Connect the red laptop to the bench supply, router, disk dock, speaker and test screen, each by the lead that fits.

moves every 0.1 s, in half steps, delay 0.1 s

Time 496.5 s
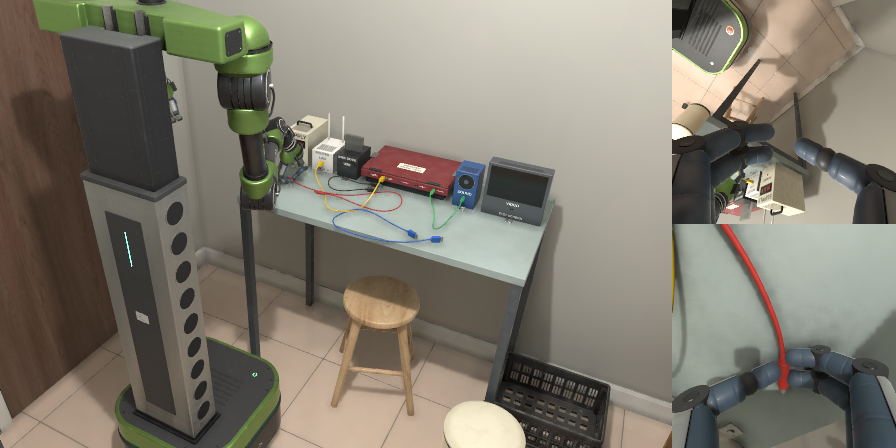C532 R461748722497600504418500442003t500489627i512510629m488509630e444707624 L358699742530595506479500598018t500518629i512483630m488483630e345710663

R501466498
R501464498
R501466498
R501476498
hold
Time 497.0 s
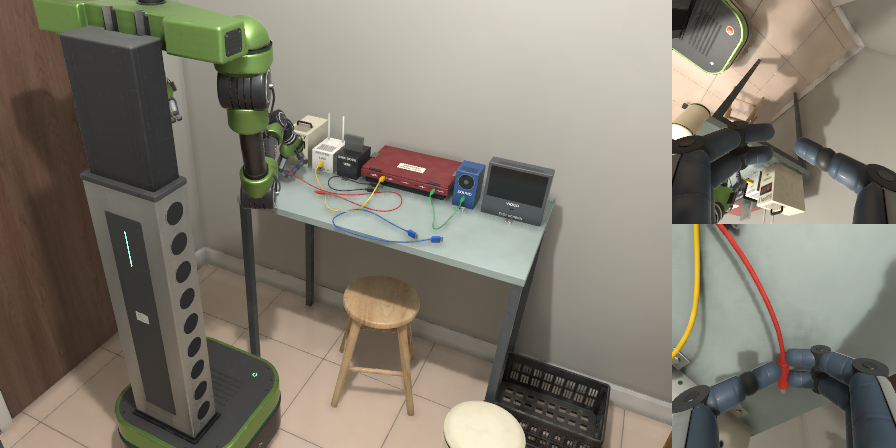C532 R461741722497600504418500442003t500489627i512510629m488509630e444707626 L358699742530595506479500598018t500518629i512483630m488483630e345710663

hold
hold
hold
hold
hold
hold
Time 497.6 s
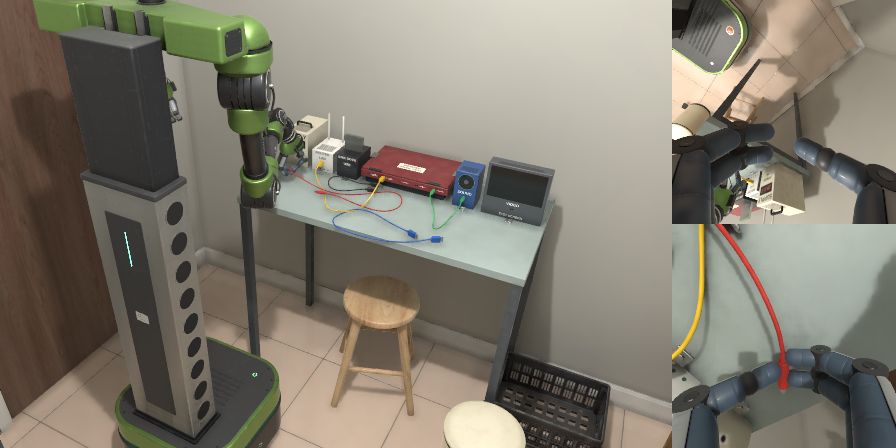C532 R461741722497600504418500442003t500489627i512510629m488509630e444707626 L358699742530595506479500598018t500518629i512483630m488483630e345710663

hold
hold
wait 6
R496486505502514501500
R491474514502530501500
R484462529502548501500
